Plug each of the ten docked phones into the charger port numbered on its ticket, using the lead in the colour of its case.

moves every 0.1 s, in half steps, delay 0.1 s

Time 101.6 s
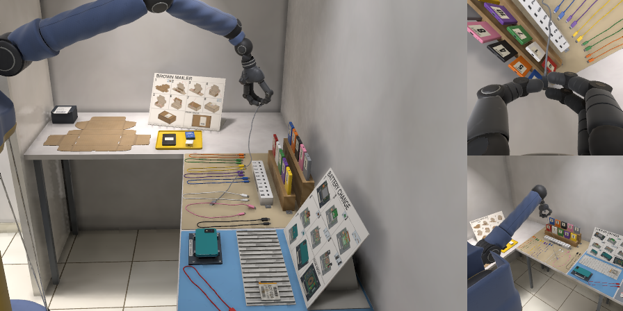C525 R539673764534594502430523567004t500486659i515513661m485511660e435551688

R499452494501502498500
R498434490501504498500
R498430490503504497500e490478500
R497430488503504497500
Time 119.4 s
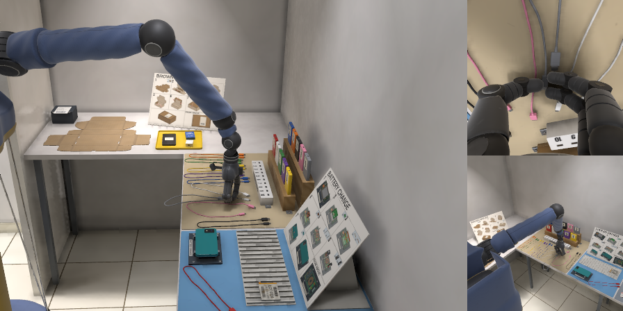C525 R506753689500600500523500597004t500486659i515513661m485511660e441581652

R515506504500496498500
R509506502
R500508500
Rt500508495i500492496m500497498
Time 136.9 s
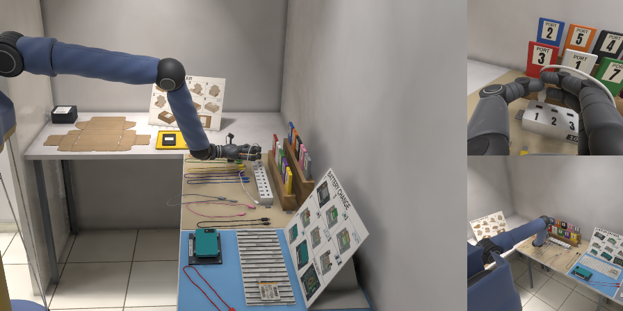C525 R539732767598505521522487403000t500488659i515502660m485512661e445621688

hold
hold
hold
hold
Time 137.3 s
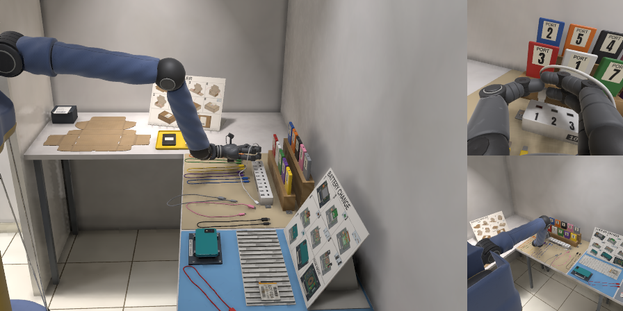C525 R539732767598505521522487403000t500488659i515502660m485512661e445620688

hold
hold
R498498499501500498500
R498504499506502499500
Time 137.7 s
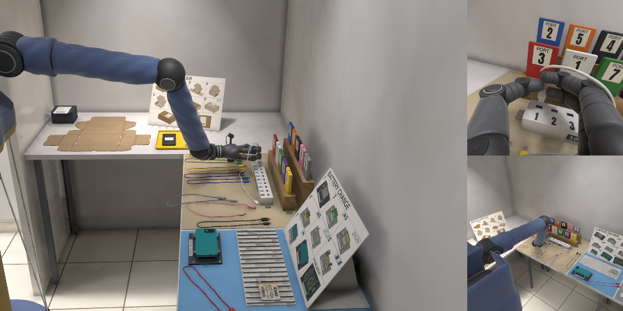C525 R539732767598505521522487403000t500488659i515502660m485512661e445621688

R495508497506502499500
R495508497506502499500
R495508497508502498500
R498506499
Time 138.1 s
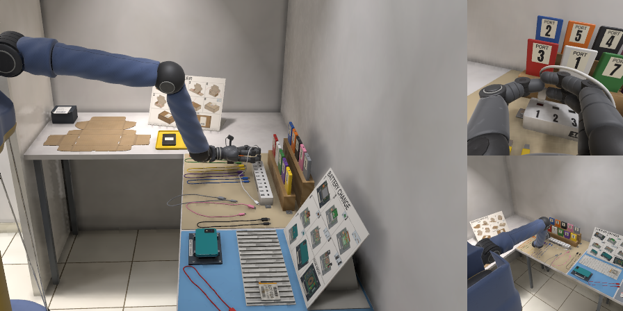C525 R539734767598504520520491403000t500488659i515502660m485512661e445624689

R498506499501500498500
R498504499
R498504499
R500504498
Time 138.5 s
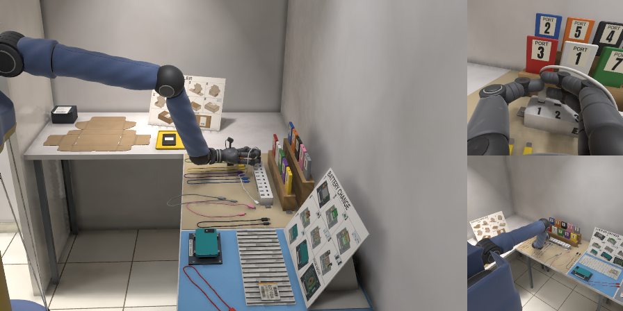C525 R539736767598502520520493402000t500488659i515502660m485512661e444628689

R497504497
R495506497t500505497
R495508497i500497498m500494497
R495512497t500506496
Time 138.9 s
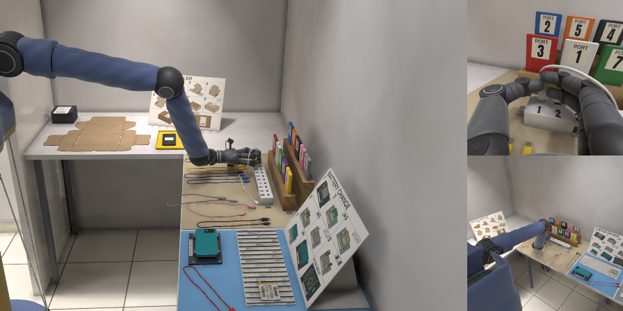C525 R540737767598502520520493402000t500488659i515502660m485512661e444629690

R495514497t500507496i500496498m500493497
R496516499t500508495i500496497m500493496
R496518499i500495497m500492496
R500496498500500500500
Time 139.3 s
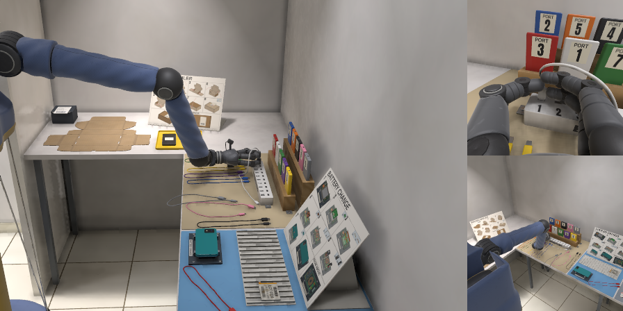C525 R539738767598502520520493402000t500488659i515501660m485513661e443631690

R497490497
hold
hold
hold
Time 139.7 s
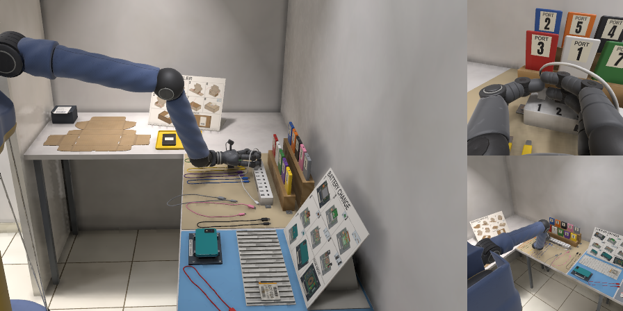C525 R540738766598502520520493402000t500488659i515501660m485512661e444630690

hold
R496492499500500500500
R496494499
R496496499
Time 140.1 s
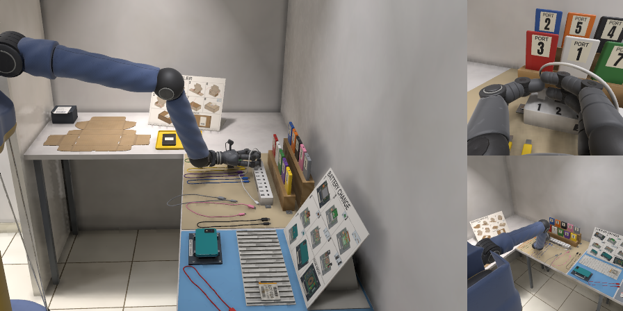C525 R540738766598502520520493402000t500488659i515501660m485512661e444630690

R496498499
R496500499
hold
hold
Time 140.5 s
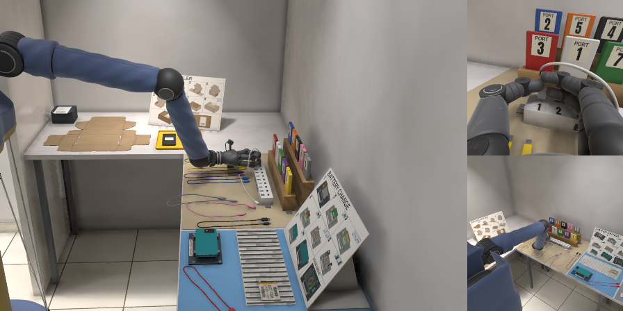C525 R540738766598502520520493402000t500488659i515501660m485512661e443630690

Rt500507495i500497497m500493496
Rt500501497i500505499m500499498
Rt500493499i500515500m500505499
Rt500490500i500518501m500508500
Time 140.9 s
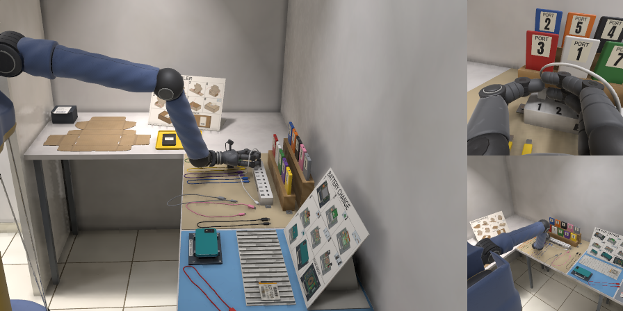C525 R539739766598502520520493402000t500487658i515504659m485513660e443631690

Rt500490500i500514501m500508500
Rt500495500
Rt500499500m500502500
hold
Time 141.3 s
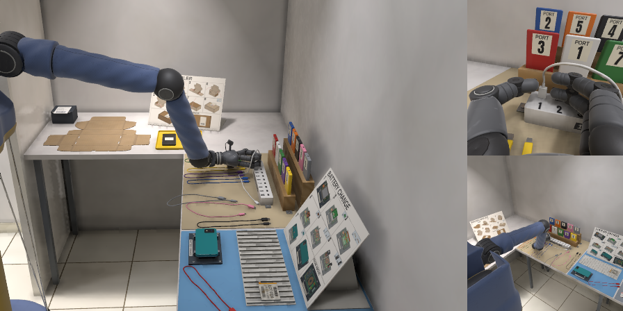C525 R539739766598502520520493402021t500477658i515520660m485521660e443631690

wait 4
R491496496
R476494494
R459488491
R442484489
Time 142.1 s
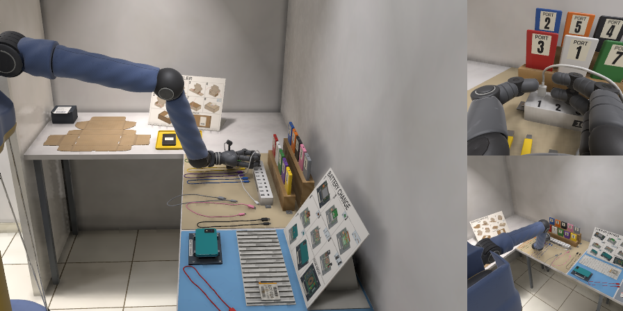C525 R537739766598502520520493402020t500478659i515520660m485521660e444630690

R440478490500500502500
R453474493500502510500
R464468496501504514500
R467464498502504516500
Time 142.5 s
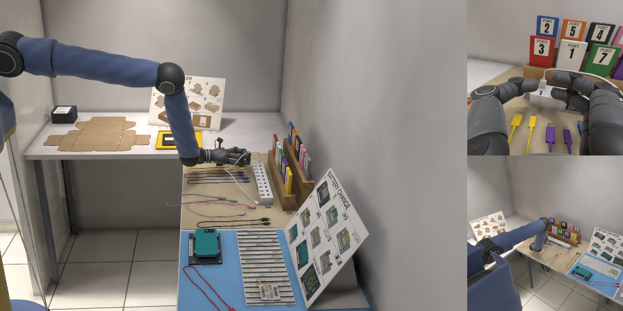C525 R526736764598506519520494402020t500478659i515520660m485521660e445622688

R467466498502504518500
R468466495500504518500
R473468490505504519500
R480470476512508524500
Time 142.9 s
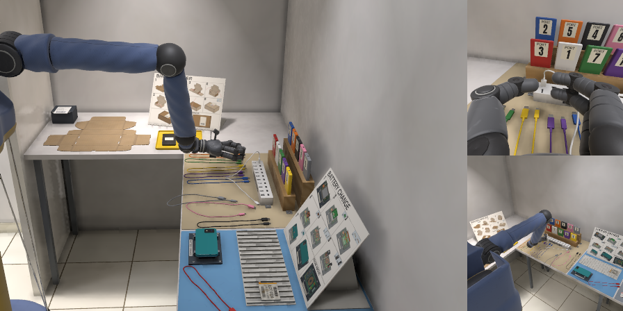C525 R519729763597518517518497402020t500478659i515520660m485521660e446605686

R486470466517512527500
R489470462519514528500
R489472464519514528500
R489474462519516528500
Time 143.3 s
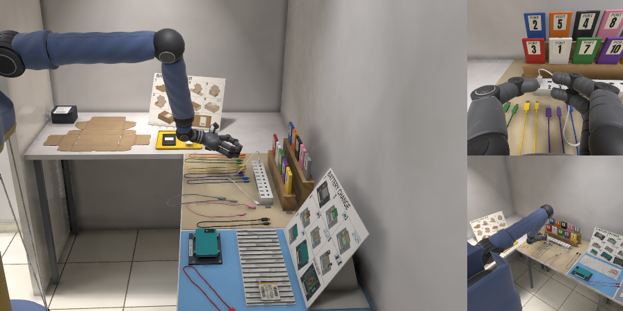C525 R516724757593533514511511401020t500478659i515520660m485521660e445591679

R496482450534526531500
R503490436552538535500
R505494429560546537500
R506494431568554533500
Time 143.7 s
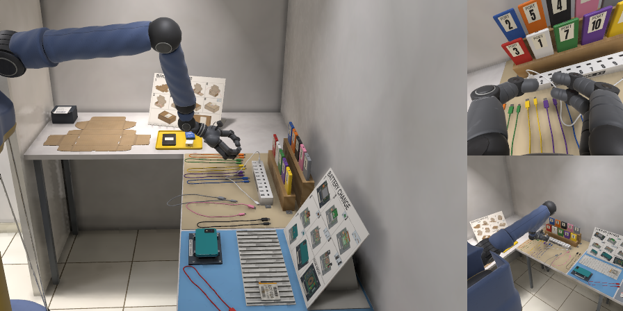C525 R515722747586550509488536408020t500478659i515520660m485521660e443581671

R506494433571560528500e490484449
R505496437572564524500
R504496441573568519500
R505498443572570516500
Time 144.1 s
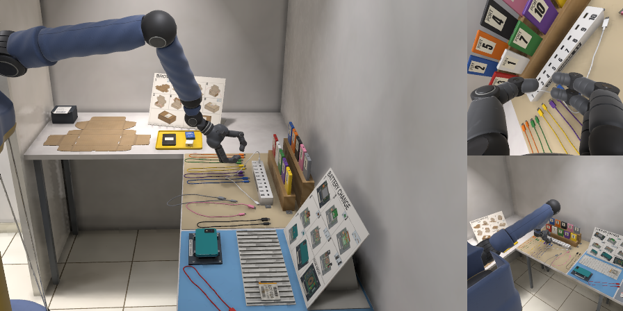C525 R517722732576565505445568452020t500478659i515520660m485521660e441574658

R505500445571572514500e491508455
R506506449570574510500e493520456
R511514450572576507500e498528466
R514526457572578507500e500534473
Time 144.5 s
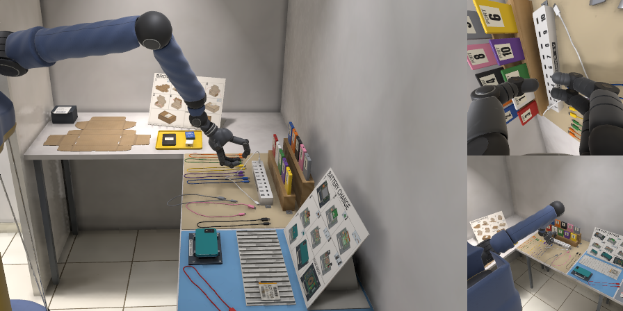C525 R518723721570571502431568526020t500478659i515520660m485521660e438575647

R517536469571578505500e504546485
R520544483571578503500e509558496
R525550492570578501500e512562505
R524556498562568499500e515562521
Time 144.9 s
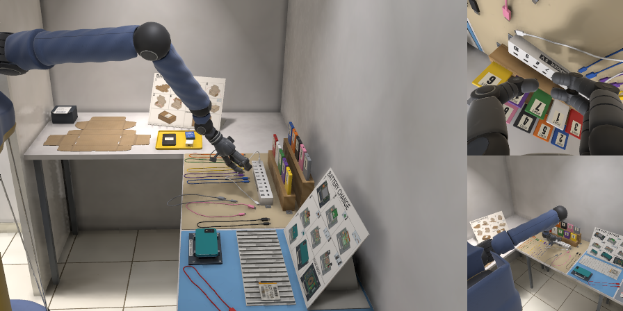C525 R523731713568574501465532588020t500478659i515520660m485521660e438583642

R525560500535538500500e519548543
R523556503e519538553
R513530501e514524540
hold
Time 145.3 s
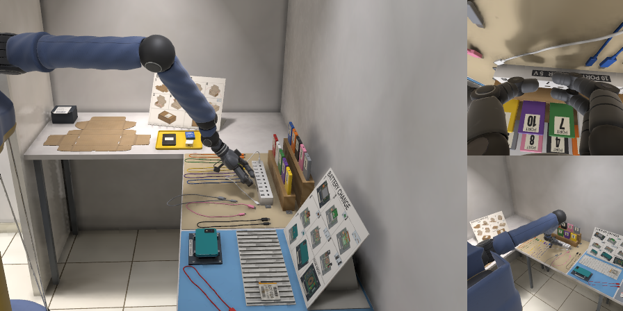C525 R529745714567574500495504600020t500478659i515520660m485521660e441593647

hold
hold
R498500499
R500512500
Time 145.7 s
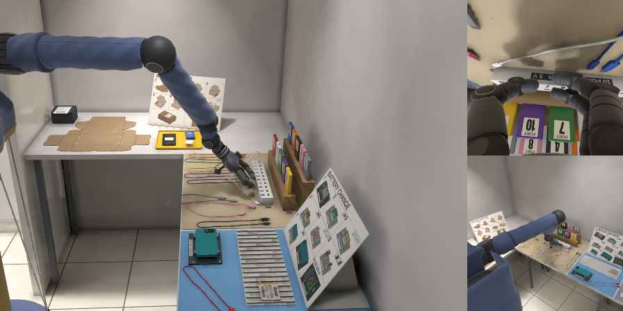C525 R529746714567574501494504600020t500478659i515520660m485521660e441593648

R500522500
R498522500
R498516500502500500500
R498512499
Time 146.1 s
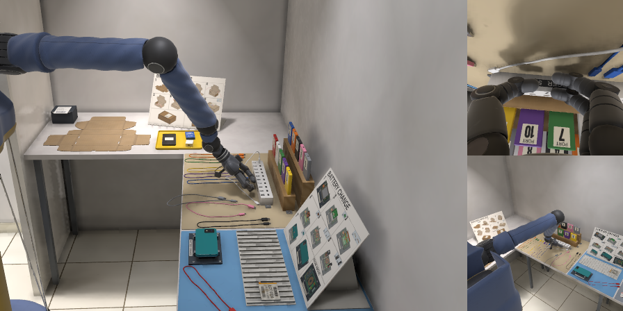C525 R529750714567574501494504600020t500478659i515520660m485521660e442595652

R496508499
R496504501
hold
hold
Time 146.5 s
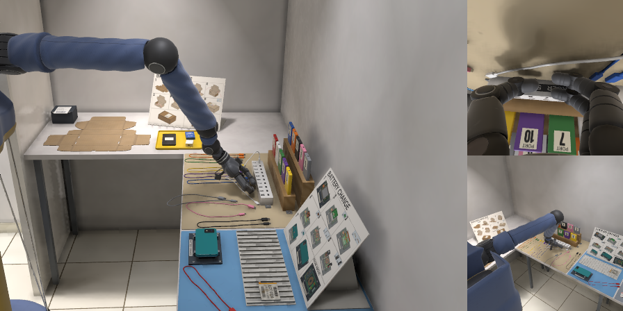C525 R530752714567574501494503600020t500478659i515520659m485521660e443596653

R494500499i500501502
R490500500i500502502
R474500502
R456500505
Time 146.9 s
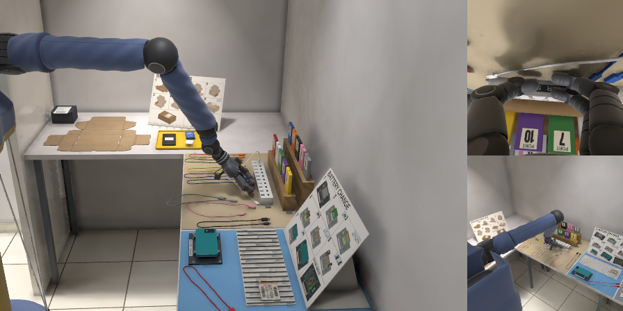C525 R528752714567574501495503600020t500478659i515519659m485521660e443595653

R442500508i500503502
R436500507
R431500504i500503503
R430500501e500502498
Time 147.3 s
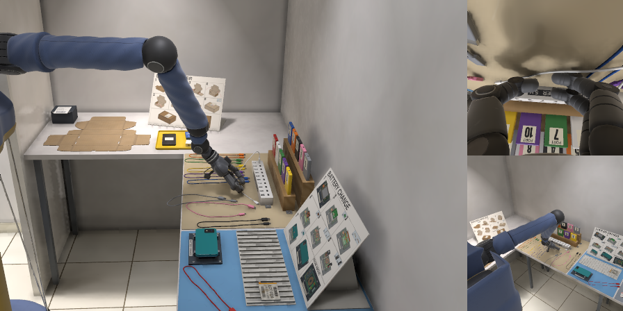C525 R516752715567574501494503600020t500478659i515520659m485521660e442594651

R429500497e500502498
R428502493e500502498
R428502493e500502500
R435502493e501502504
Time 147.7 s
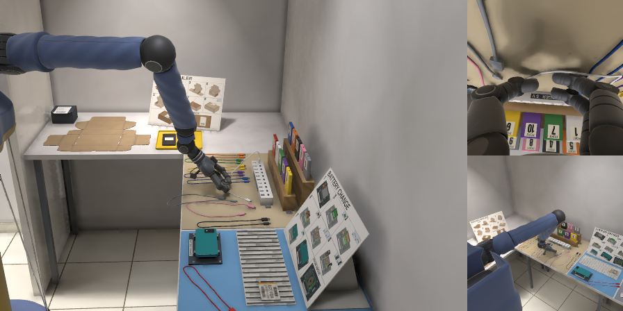C525 R502752714567574502494503600021t500478659i515521660m485521660e441593648

R458502496e501504506
R483502498
Ri500502501
hold
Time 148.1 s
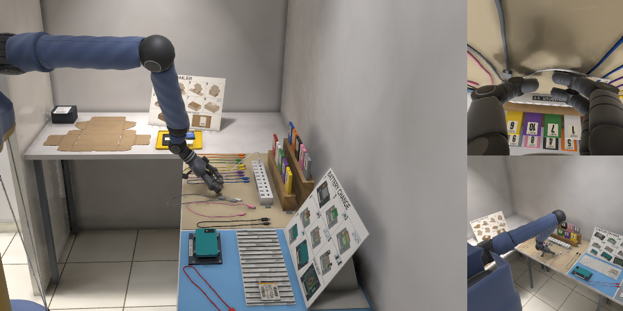C525 R495752713567574502494503600020t500478659i515520660m485521660e441592647

R494502501498500500500
R480502509
R463500519i500503502
R455500527
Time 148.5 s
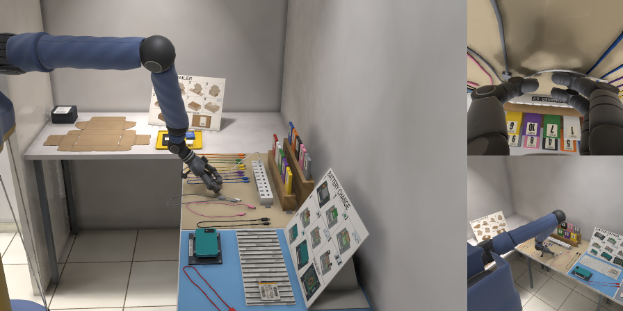C525 R493752715567574501494503600020t500478659i515520659m485521660e441593648

R457500527
R457500527
R461500526
R473500517i500504502
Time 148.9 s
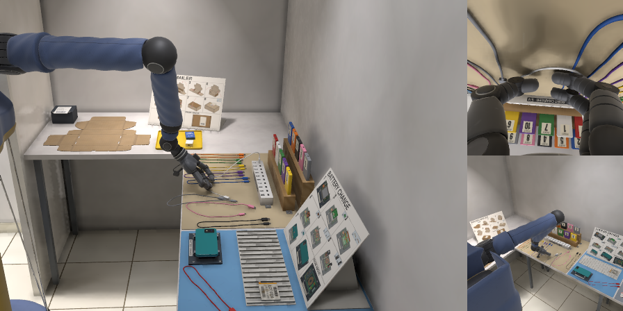C525 R484752720567574501494503600020t500478659i515520660m485521660e442595651

hold
hold
hold
R496500501
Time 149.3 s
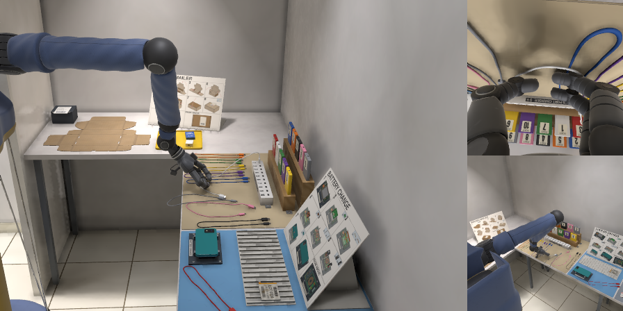C525 R482752721567574501494504600020t500478659i515520660m485521660e443596653

Ri500504503
hold
hold
hold
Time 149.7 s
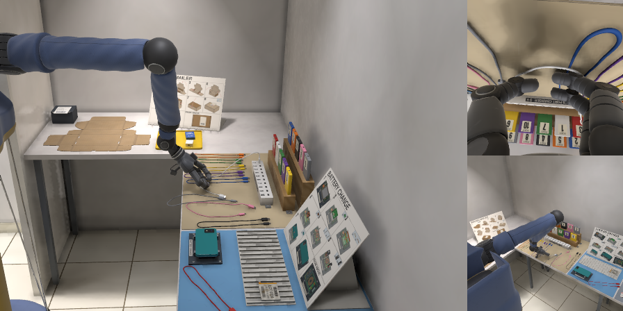C525 R482752721567574501494504600020t500478659i515520660m485521660e443596653

hold
hold
hold
hold
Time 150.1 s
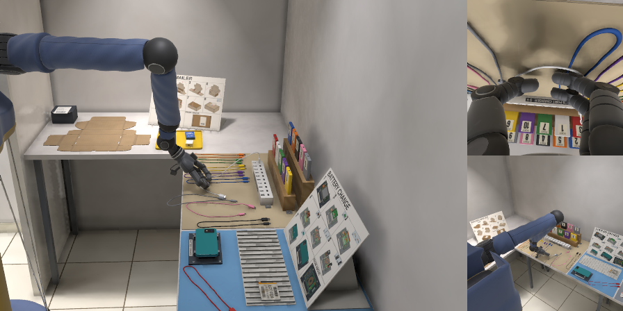C525 R482752721567574501494504600020t500478659i515520660m485521660e443596653

hold
hold
Ri500505503
hold
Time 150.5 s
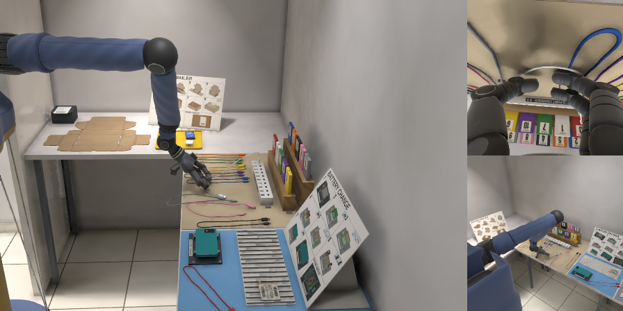C525 R482752721567574501494504600020t500478659i515520660m485521660e443596653

hold
hold
hold
hold
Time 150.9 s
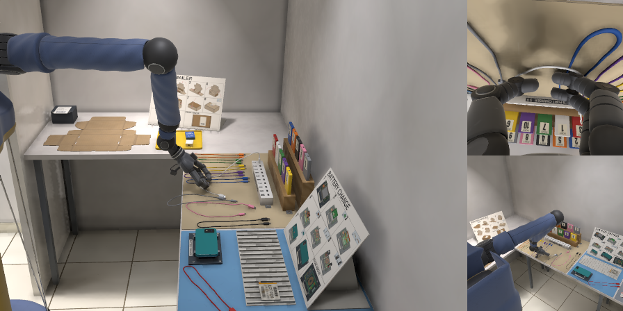C525 R482752721567574501494504600020t500478659i515520660m485521660e443596653

hold
hold
hold
R498480500
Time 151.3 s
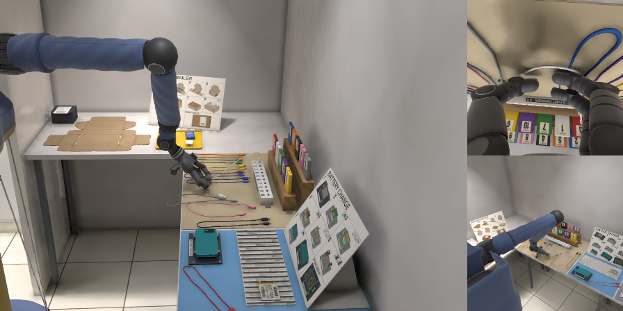C525 R482752721567574501494504600020t500478659i515520660m485521660e443596653

R499460494500500502500e492488469
R506460466500500508500i500499500e484478444
R513472435497500515500i500497498e477470431
R519488417498500519500i500496498e476468434
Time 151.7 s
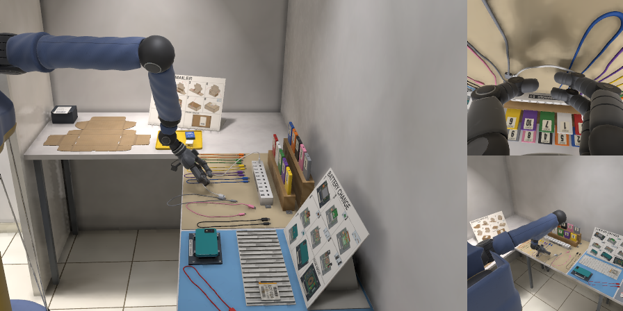C525 R483747719565576501494504600022t500478659i515524663m485521660e441592645

R519502415499500521500e476468444
R516508428499500515500e482478461
R513506445500500508500e488488474
R505502470
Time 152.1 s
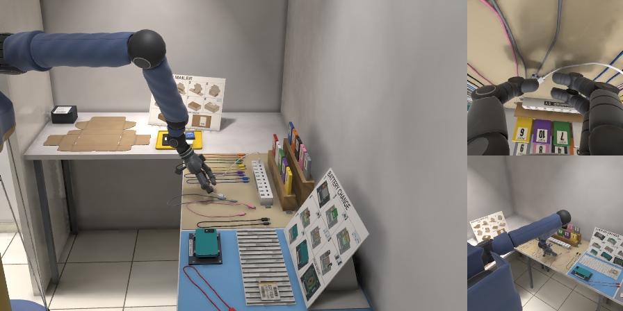C525 R487747700554584499494504600021t500478659i515521661m485521660e436586632

hold
hold
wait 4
R499498502
hold
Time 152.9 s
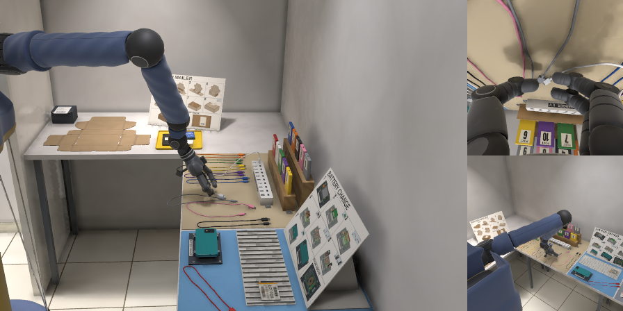C525 R488748698553585499494504600021t500478659i515521661m485521660e434584630

hold
hold
R498502499
R500510498
R500516498
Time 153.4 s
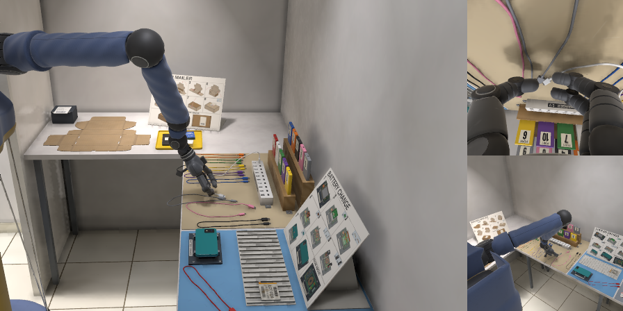C525 R488748698553585499494504600021t500478659i515521661m485521660e435585630

R500518498
R498516499500500502500
R498512500
R498508500
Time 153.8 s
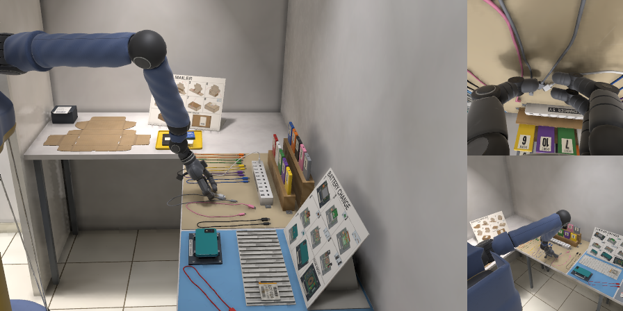C525 R488752698553585499494504600021t500478659i515521661m485521660e436586633

hold
R496502499i500501501
hold
hold
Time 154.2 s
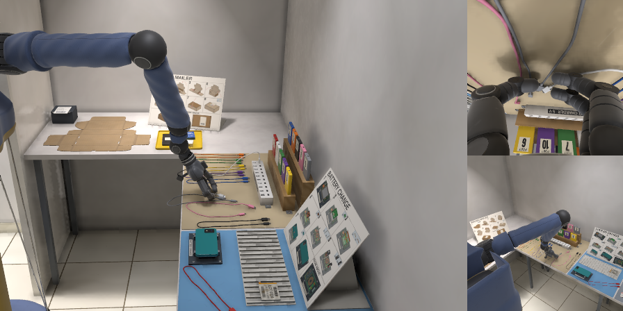C525 R488753698552585500494504600020t500478659i515520659m485521660e436587634

R498500499i500502502
R499498504
R504498526
R511500553i500503502
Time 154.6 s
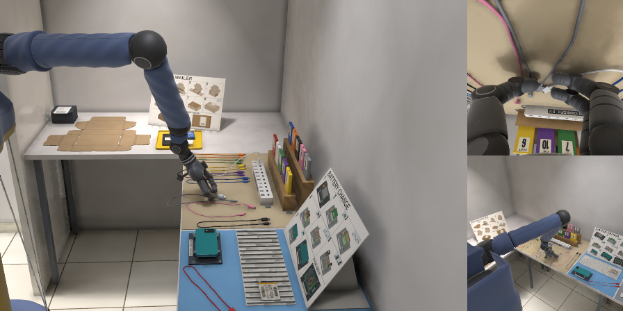C525 R488753698552585500494504600020t500478659i515520659m485521660e436587634

R513500569i500503503
R515500568
R507498546i500504503
R502498518i500505503
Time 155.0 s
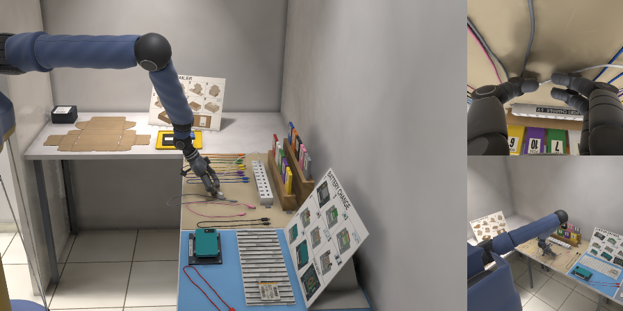C525 R491753710552585500494504600019t500478659i515518659m485521660e439590642

R499498502500500498500i500506504
hold
Ri500506503
R498500500500504502500i500506503e503514503
